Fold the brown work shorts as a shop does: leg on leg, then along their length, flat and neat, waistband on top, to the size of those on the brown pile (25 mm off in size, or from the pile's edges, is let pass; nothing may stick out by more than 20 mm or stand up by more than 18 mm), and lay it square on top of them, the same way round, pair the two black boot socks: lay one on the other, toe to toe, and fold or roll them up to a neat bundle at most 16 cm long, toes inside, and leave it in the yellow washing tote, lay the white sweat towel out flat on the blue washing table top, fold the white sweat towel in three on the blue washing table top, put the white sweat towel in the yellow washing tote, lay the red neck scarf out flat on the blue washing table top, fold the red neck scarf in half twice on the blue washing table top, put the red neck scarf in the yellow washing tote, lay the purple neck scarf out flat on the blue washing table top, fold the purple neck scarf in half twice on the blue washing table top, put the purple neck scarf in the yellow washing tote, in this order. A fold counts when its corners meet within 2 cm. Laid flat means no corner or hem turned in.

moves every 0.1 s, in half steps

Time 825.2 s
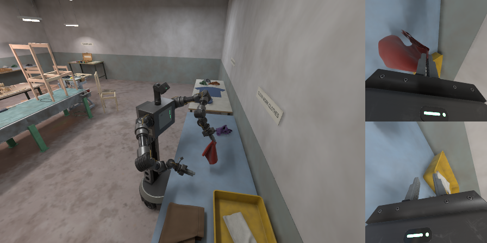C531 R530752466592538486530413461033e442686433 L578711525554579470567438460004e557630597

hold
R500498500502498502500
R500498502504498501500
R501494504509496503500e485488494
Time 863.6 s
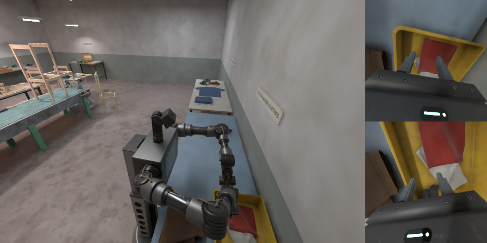C531 R578747381519597514598483486052e535651327 L589747428517598497597483485052e577657486

R489470496496500501500 L491466507
R493480495496500499497 L493478505502500500497e496474501
R495486497 L496486503e495476497
Le498486498
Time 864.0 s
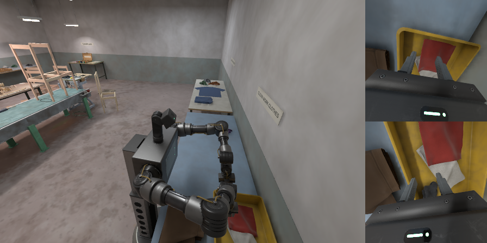C531 R577743380520597511597482486049e534646327 L588743429517598498597483485049e577651486

hold
L500500500
hold
hold
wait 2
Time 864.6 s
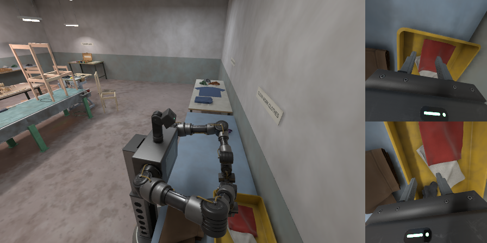C531 R577743380519597511597482486049e534646327 L588743429517598498597483485049e577651486

B499500502
B495500510
B490500521
R497498505 L497498505 B484500532
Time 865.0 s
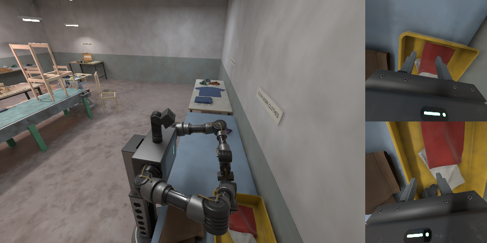C531 R577743385519597513598483490049e535646329 L586744435517599499598483489049e573651490

B478499541
R497496507 B473499551
L497496505 B470498558
B466498566
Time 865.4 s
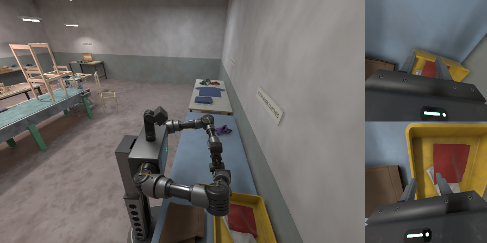C531 R573743409517597515598482506049e540646345 L573743459517599501598483505049e554651509

B464498569
L498500500 B462497574
B459497579
B459497579
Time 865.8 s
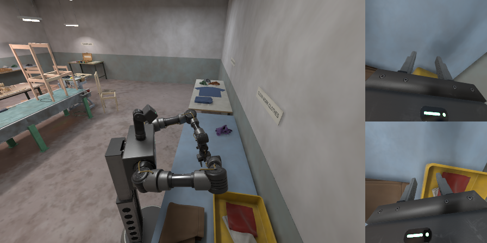C531 R561743438513597518595482528049e544646368 L550743487516599505595483527049e521651532

R498498500 B459497579
L498498498500498500500 B460497577
B461497574
L502500498500500500500 B464497569
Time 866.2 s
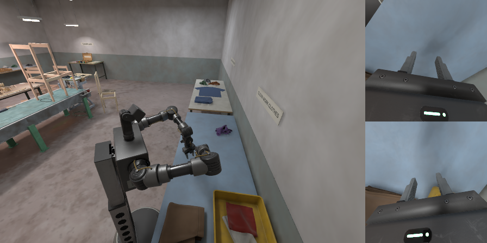C531 R542743466508597521585482549049e542646394 L520743511515599509585483549049e481651548

R500500498 B467498562
B470498556
B474498550
L502500498 B479499540
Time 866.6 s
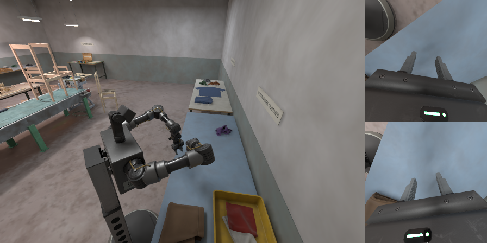C531 R525743481505597522576482562049e536646412 L496743522514598511576483562049e449651553

R502502498 B485499528
L506500497 B490499520
R506502497 B496499510
B500499507
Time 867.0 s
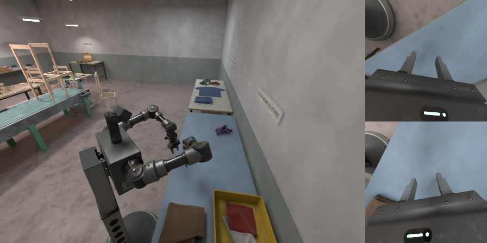C531 R520743485504597522573482566049e533646417 L489743524513598512573483566049e438651553

L502502500 B504499515
B507500528
B511500540
R497500507498500500500 L497500507 B513500550
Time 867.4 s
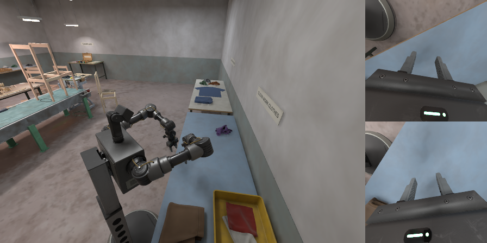C531 R518743497502597523568482572049e536646429 L484743534512598513568483572049e432651557

B515500559
L498500502 B518501567
R498500500 B520501574
L498500500 B521501579
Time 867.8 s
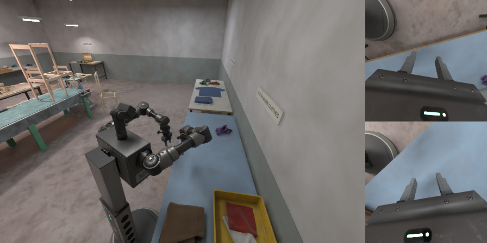C531 R508743526497598522552483584049e539646461 L467743556509598515552483584049e413651568

B521501581
B522501583
B521501582
R498498498 B521501580
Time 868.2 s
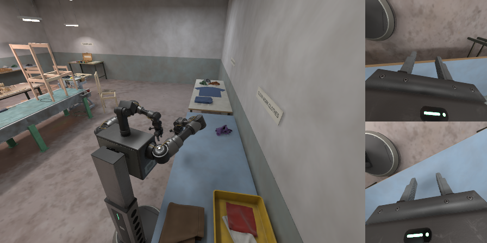C531 R489743557492598520531483593049e535646501 L442743576505599516531483593049e387651575

B520501575
B518501568
B515501559
R502498498 B513501550
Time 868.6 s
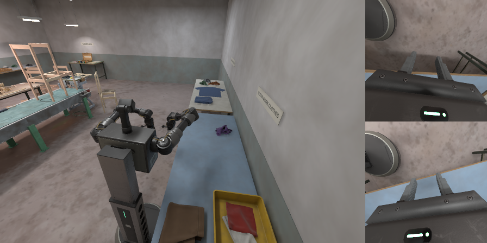C531 R469743578489598519513483598049e524646532 L420743588502599517513483598049e365651576

B510501538
R504498497 L502498498 B507500525
L504498497 B504500513
R505500495 L506498497 B503500504
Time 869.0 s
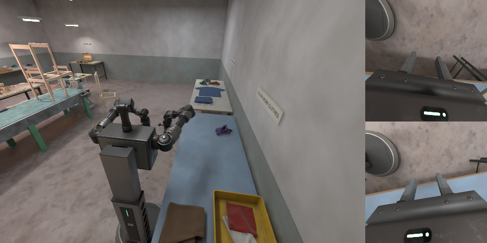C531 R461743584487598518507483598049e517646545 L411743591501599517507483598049e355651576

B507500499
L502500500 B514500498
B521500500
B528500501
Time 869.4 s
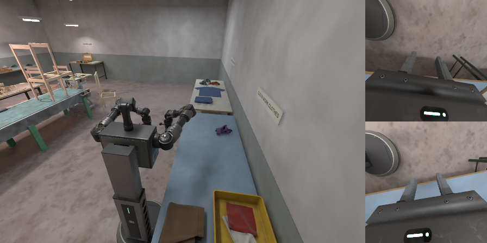C531 R463743590487597518507483598049e519646550 L413743597501598517508482598049e357651581

B535500502
B540501503
B546501503
B552501500
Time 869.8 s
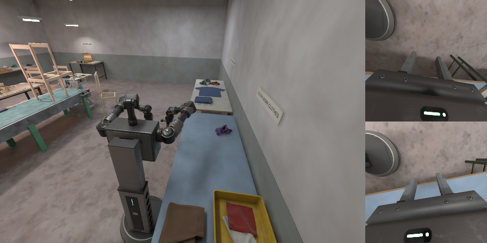C531 R465743608487598518507483598049e521646567 L415743615501598517507483598049e359651598

B556500498
B560500499
B563500500
B566500501
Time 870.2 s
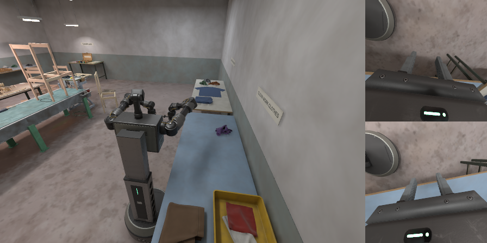C531 R469743634487598518507483598049e525646592 L419743641501598517507483598049e363651623

B569500501
B570500501
B570500501
B571500500
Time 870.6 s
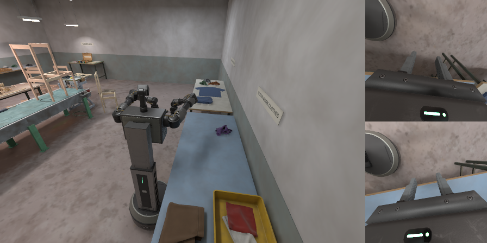C531 R473743665487598518507483598049e529646622 L423743671501598517507483598049e367651652

B570500500
B567500500
B566500501
B563500501
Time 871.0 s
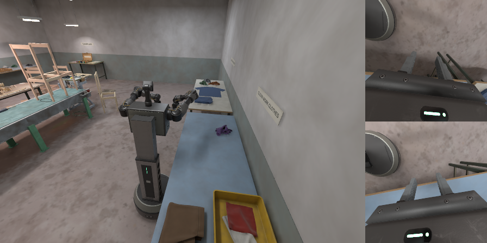C531 R477743693487598518507483598049e533646651 L427743700501599517507483598049e371651681

B559500501
B555500500
R500498498 B549500500
B543500500
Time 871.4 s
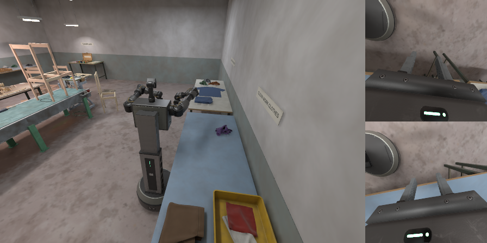C531 R480743716487598518507483598049e536646675 L431744723501599517507483598049e374651705

B538500500
B533500500
B525500500
B519500500
